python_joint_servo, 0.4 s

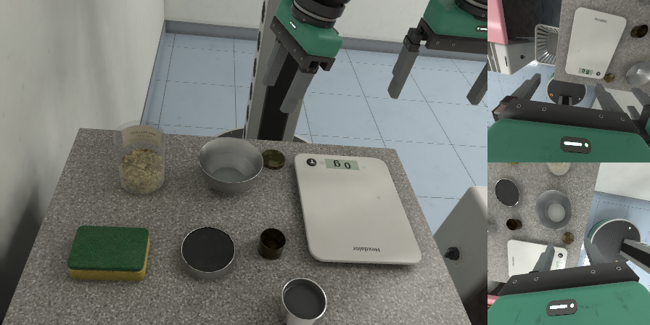R joints 15 -7 -17 92 -15 -108 83, 547 -133 148, 5 -20 -98, -94 -33 2, 60. L joints 62 23 -82 85 -115 84 -119, 599 77 204, 0 0 -100, 0 -100 0, 110. Torso joints 945. Camera 1073 -247 504, -71 10 -70, 3 99 12
right.servo_j([0.256, -0.117, -0.288, 1.612, -0.261, -1.887, 1.455])
right.gripper.move(0.060)
left.servo_j([1.082, 0.406, -1.438, 1.485, -2.013, 1.467, -2.069])
left.gripper.move(0.110)
torso.move(0.945)

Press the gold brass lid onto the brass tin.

right.servo_j([0.245, -0.151, -0.293, 1.496, -0.305, -1.780, 1.603])
left.servo_j([1.082, 0.407, -1.437, 1.486, -2.013, 1.467, -2.069])
